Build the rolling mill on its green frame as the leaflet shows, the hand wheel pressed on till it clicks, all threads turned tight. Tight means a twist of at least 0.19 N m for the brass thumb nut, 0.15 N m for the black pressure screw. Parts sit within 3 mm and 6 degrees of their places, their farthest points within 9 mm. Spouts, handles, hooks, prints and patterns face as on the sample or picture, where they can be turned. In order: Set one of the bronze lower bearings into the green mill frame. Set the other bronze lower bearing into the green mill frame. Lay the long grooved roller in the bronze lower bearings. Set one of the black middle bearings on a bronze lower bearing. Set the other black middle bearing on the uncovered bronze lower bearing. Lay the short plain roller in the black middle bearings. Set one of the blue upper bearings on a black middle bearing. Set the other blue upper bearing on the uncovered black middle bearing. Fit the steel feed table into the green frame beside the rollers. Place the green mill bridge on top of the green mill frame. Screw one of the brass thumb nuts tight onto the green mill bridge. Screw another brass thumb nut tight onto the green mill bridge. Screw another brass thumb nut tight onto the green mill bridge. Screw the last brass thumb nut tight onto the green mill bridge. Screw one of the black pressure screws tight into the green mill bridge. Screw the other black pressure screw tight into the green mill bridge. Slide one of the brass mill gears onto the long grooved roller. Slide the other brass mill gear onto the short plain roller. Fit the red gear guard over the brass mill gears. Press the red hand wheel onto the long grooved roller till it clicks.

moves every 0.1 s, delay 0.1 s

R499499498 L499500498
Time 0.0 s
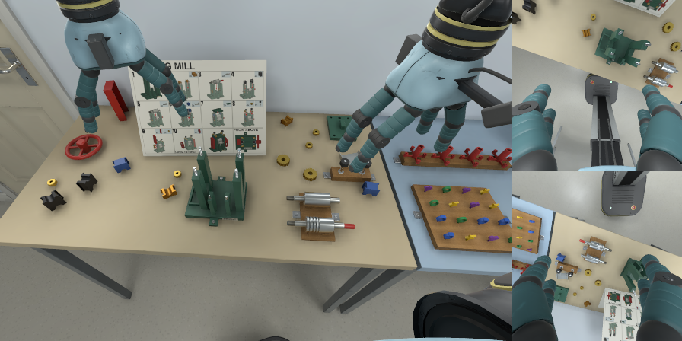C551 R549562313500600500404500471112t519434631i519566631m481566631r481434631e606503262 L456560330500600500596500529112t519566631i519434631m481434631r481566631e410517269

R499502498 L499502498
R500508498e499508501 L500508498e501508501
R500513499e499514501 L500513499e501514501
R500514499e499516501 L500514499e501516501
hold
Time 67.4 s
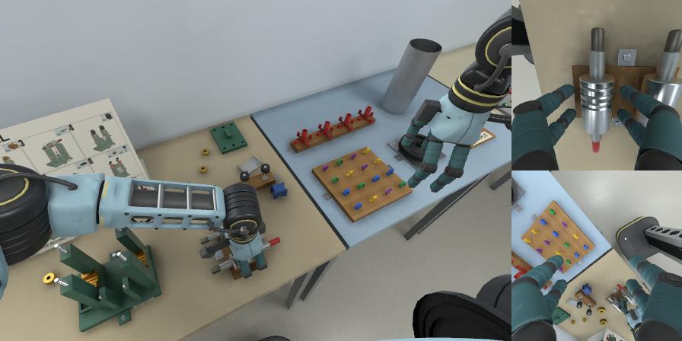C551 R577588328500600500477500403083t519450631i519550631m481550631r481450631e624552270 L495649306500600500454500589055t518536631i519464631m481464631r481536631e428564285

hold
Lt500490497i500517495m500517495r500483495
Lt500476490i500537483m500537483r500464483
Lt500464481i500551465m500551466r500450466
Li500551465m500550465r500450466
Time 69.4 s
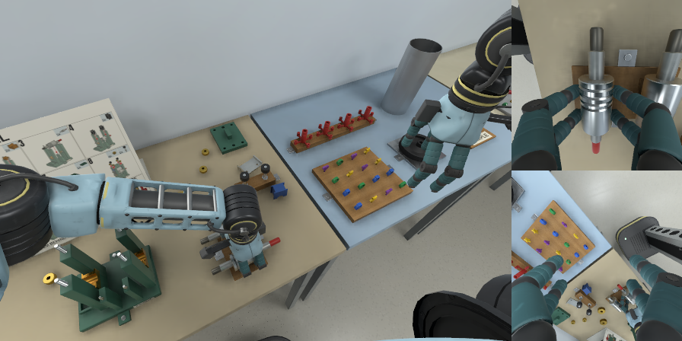C551 R577588328500600500477500403083t519450631i519550631m481550631r481450631e624552270 L495650306500600501454500589034t519524630i519474631m481474631r481524630e428564285

L499470499500500500500
L497460498499500499500
L490443497496500498500
L482432497492500496500
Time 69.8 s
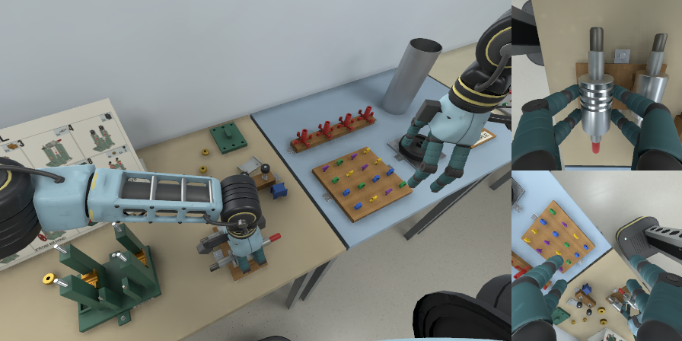C551 R577588328500600500477500403083t519450631i519550631m481550631r481450631e624552270 L495641306501600500454500589034t519524630i519474631m481474631r481524630e426560285

L474425497488500495500
L470423496486500493500
L468423496486501493500
L466423495485501493500e468476483
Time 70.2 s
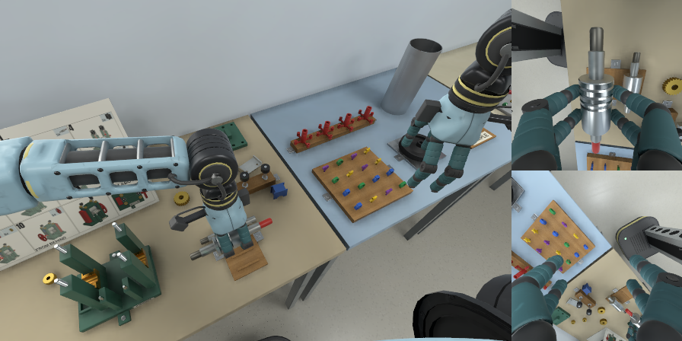C551 R577588328500600500477500403083t519450631i519550631m481550631r481450631e624552270 L487619305506599488454514588034t518524630i519474631m481474631r481524630e416552282

L461426494485501492500e469478481
L455431493484500492500e468482478
L444441491483500492500e464489473
L435452490483500492500e464494470
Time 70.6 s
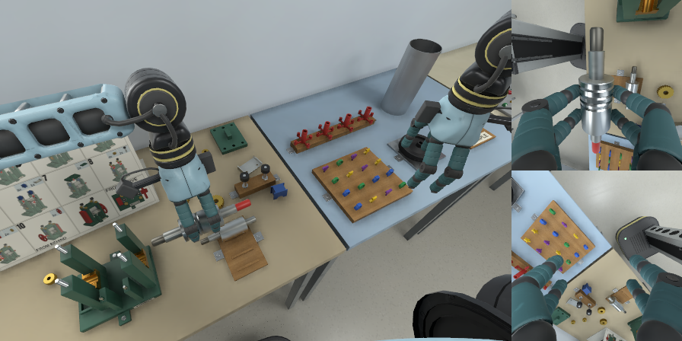C551 R577588328499600500477500403083t519450631i519550631m481550631r481450631e624552270 L475597303514595472457531584034t518524630i519474631m481474631r481524630e405545276

L427467489483500492500e464501468
L422480488483500492500e465506465
L420489487484500492500e469508466
L420499486484500492500e474505468
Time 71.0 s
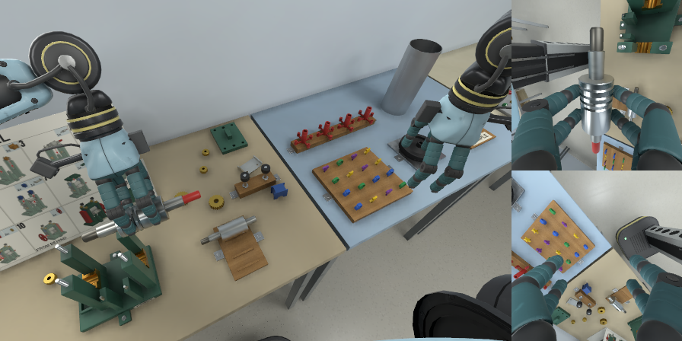C551 R577588328500600500477500403083t519450631i519550631m481550631r481450631e624552270 L453587299523587456460550577034t518524630i519474631m481474631r481524630e394545266

L427515487484500492500e481506475
L437532489485500493500
L454546492487501494500
L469551494490501496500
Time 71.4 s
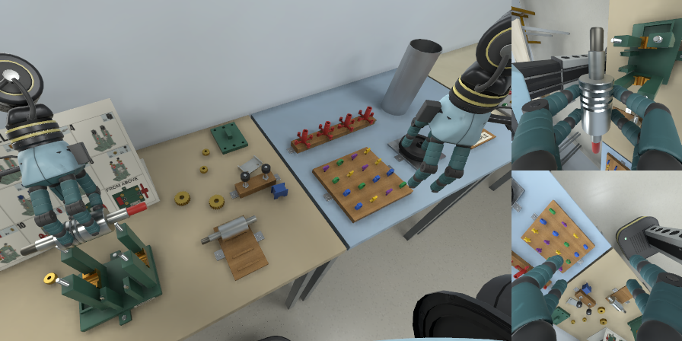C551 R578588328500600500477500403083t519450631i519550631m481550631r481450631e624552270 L432593296530576442465565568034t518524630i519474631m481474631r481524630e387547257

L484544496
L493533497497500499500
L498519497
hold
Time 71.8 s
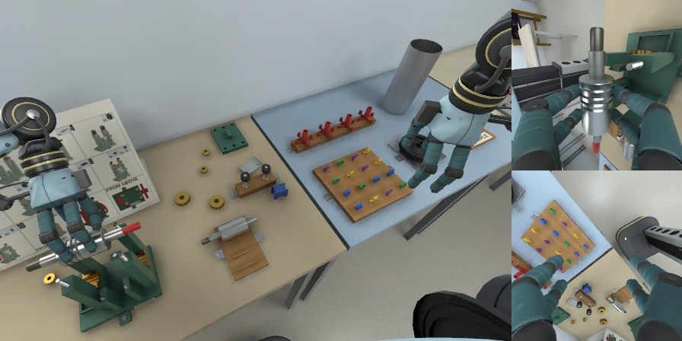C551 R578588328500600500477500403083t519450631i519550631m481549631r481450631e625552269 L426607294532571437468571563034t518524630i519474631m481474631r481525630e387554256

hold
hold
hold
hold
hold
